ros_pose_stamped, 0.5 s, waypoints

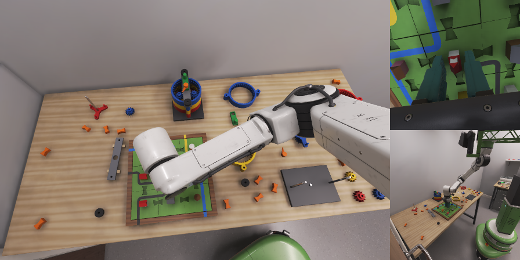R 650 170 43, 0 0 -100, -92 40 0, 28. Base. Head -30 65. Camera 495 165 646, 37 -21 -91, -50 -87 0
pose: {position: {x: 0.6504, y: 0.1705, z: 0.0429}, orientation: {x: -0.547, y: 0.837, z: 0.000, w: 0.002}}
gripper: {position: 0.0280}
base: {forward: 0.0000, left: 0.0000, turn_left: 0.000}
head: {pan: -0.524, tilt: 1.135}

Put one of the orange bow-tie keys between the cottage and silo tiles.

pose: {position: {x: 0.6378, y: 0.1112, z: 0.0941}, orientation: {x: -0.482, y: 0.876, z: 0.005, w: 0.013}}
gripper: {position: 0.0340}
base: {forward: -0.0002, left: 0.0005, turn_left: 0.000}
head: {pan: -0.525, tilt: 1.133}
